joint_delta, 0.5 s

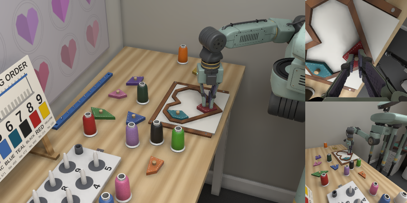R joints 82 98 -73 140 108 -94 -66, 515 -53 41, 0 0 -100, -81 -58 0, 10. Torso joints 570. Base. Camera 41 964 829, 47 -67 -58, -83 -56 -2

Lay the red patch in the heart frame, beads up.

R500500500500500500500515 B500500500
